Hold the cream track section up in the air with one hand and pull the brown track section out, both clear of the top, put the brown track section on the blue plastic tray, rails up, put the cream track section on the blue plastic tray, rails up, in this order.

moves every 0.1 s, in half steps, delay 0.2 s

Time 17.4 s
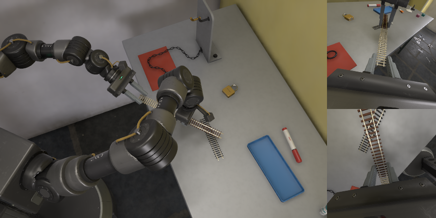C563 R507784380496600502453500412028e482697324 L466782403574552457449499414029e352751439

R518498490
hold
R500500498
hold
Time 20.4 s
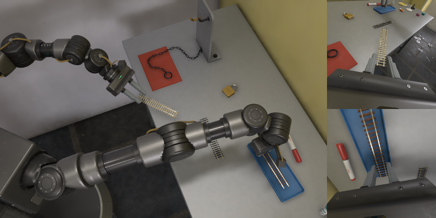C563 R572789351502600504409504458028e495734339 L465782403573552456449500414029e352750440

hold
R500504500500500500510
R498498500500500500505
hold
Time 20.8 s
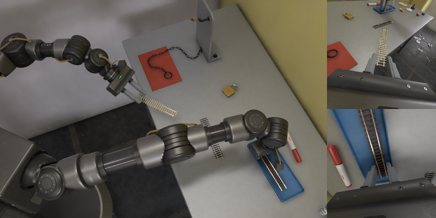C563 R572796351502600504409503458028e496733338 L465782403573552456449500414029e352750440

hold
hold
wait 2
R500474500500500500491
R495450503500498500500
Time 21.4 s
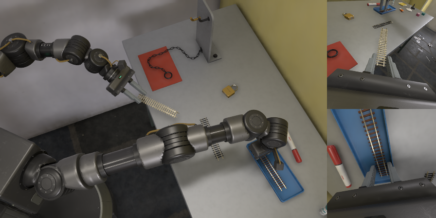C563 R572796351502600504409503458033e496733337 L465782403573552456449500414029e352750440

R476430515500494500500
R448430525500490500500
R420444539500486500500
R398466546498482502500
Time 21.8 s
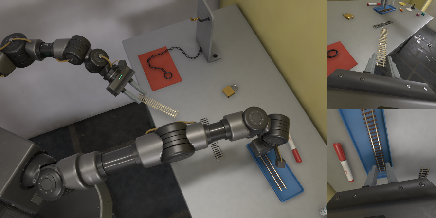C563 R571789352502600504410503457024e495728338 L465782403573552456449499414029e352750440

R387484552498480502500
R387490552498478502500
R385490554500478502500e455424473
R385488554500478502500
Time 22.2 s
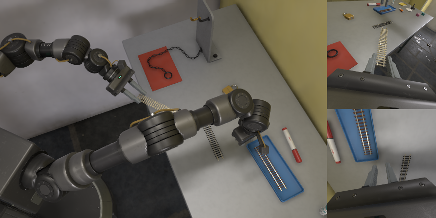C563 R554781360501600504415503447024e486706334 L465782403573552456449500414029e352750440

R385488556500480502500
R387488554498480502500e481470479
R389490554497480504500e495490477
R389490554499478504500e507502479
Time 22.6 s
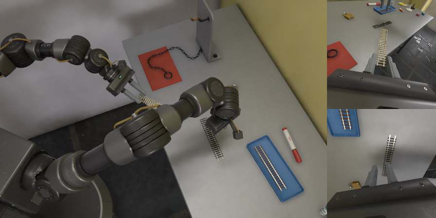C563 R532779370501600504423503436024e478693329 L465782403573552456449500414029e352750440

R389492554499478504500e508508487
R387490554500480502500e502502500
R387490554500480502500e500502512
R389488554498480502500e495498521
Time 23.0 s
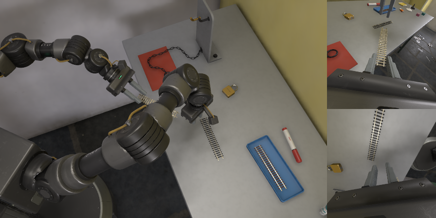C563 R511778380499600503433501426024e478691325 L465782403573552456449500414029e352750440

R389490554500480502500e498502530
R395492551500480502500e493498535
R408492545500482502500e493498535
R428494536499486504500e497506532
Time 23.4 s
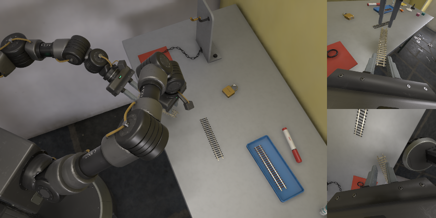C563 R490776390499600502443501418024e477691329 L465782403573552456449500414029e352750440

R456496522e501508520
R480500509500498502500e503508508
hold
hold
